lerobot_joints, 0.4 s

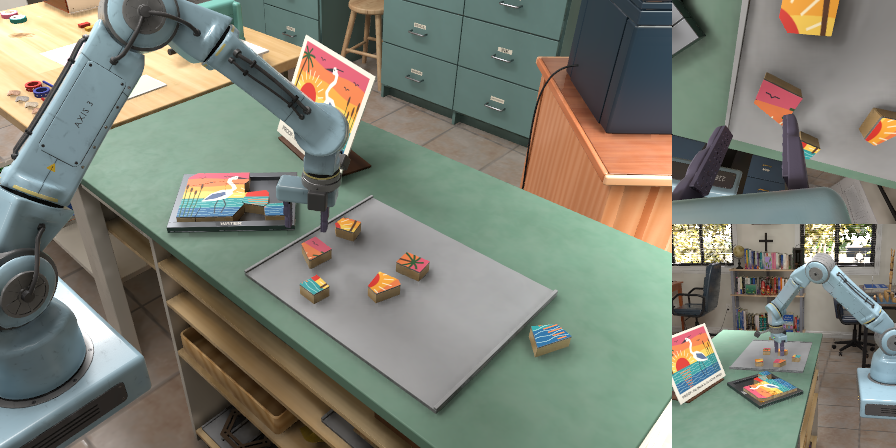R joints -8 41 -33 102 17 55 91, 555 -125 83, -2 3 -100, 54 -84 -3, 55. Torso joints 463. Base. Camera -91 -781 754, 58 56 -59, 69 -73 -1
{"j1.pos": -8.0, "j2.pos": 41.4, "j3.pos": -33.2, "j4.pos": 102.3, "j5.pos": 16.7, "j6.pos": 55.2, "j7.pos": 91.4, "grip.pos": 76, "t1.pos": 463.3, "forward.pos": 0.0, "left.pos": 0.0, "turn_left.pos": 0.0}

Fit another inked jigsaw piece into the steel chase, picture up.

{"j1.pos": -0.9, "j2.pos": 47.9, "j3.pos": -42.1, "j4.pos": 94.7, "j5.pos": 22.2, "j6.pos": 62.3, "j7.pos": 107.1, "grip.pos": 77, "t1.pos": 463.2, "forward.pos": 0.0, "left.pos": 0.1, "turn_left.pos": 0.0}
